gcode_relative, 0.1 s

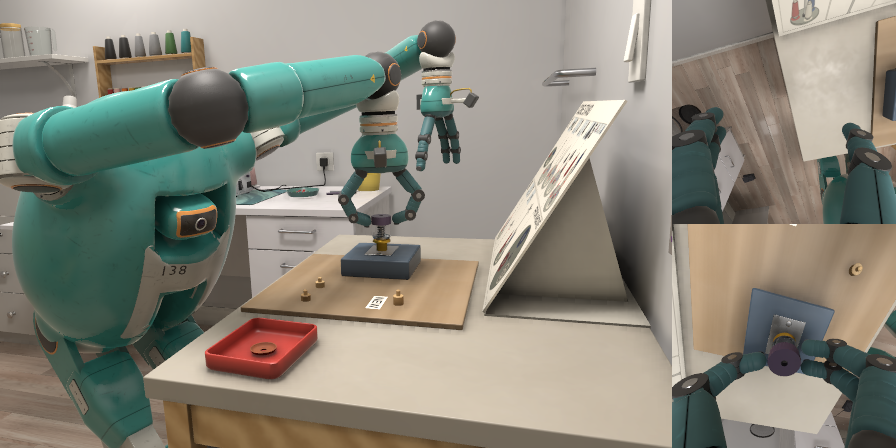R 475 110 82, 0 1 -100, -83 -56 0, 34, tips 0 -26 129, 12 25 131, -12 25 131. L 444 393 161, 0 0 -100, 0 -100 0, 126, tips 0 75 145, 12 -74 147, -12 -74 147. Camera 918 -644 266, -57 80 -20, 82 57 -4

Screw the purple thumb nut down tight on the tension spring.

T1 G91 G1 X0.0 Y0.0 Z0.0 A0.1 B-0.1 C10.9 S34.3
